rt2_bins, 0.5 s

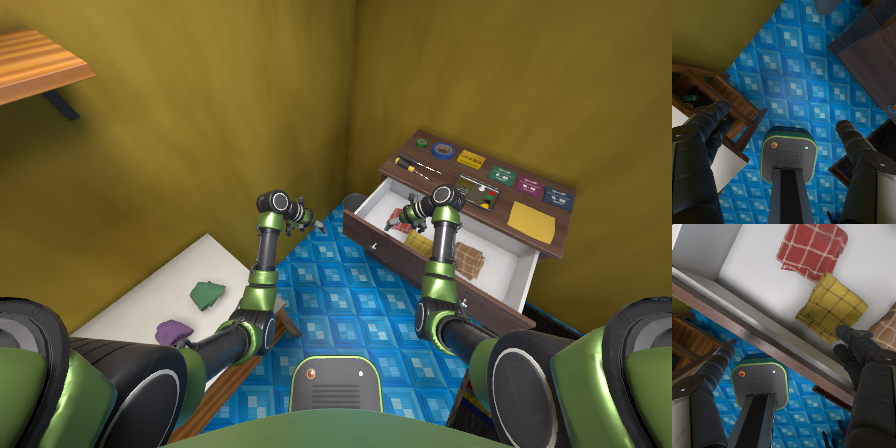R 601 -265 202, 21 0 -98, 1 -100 0, 111, tips 0 -65 145, 12 63 147, -12 63 147. L 587 112 203, 21 0 -98, 1 -100 0, 118, tips 0 68 145, 12 -66 146, -12 -67 147. Base. Head 0 54. Camera 107 -2 922, 58 0 -81, 0 -100 0

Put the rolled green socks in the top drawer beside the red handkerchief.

0 128 128 128 128 128 128 29 128 128 128 128 128 128 128 128 128 128 128 127 128 128 128 17 128 128 128 128 128 128 128 128 128 124 156 185 128 128
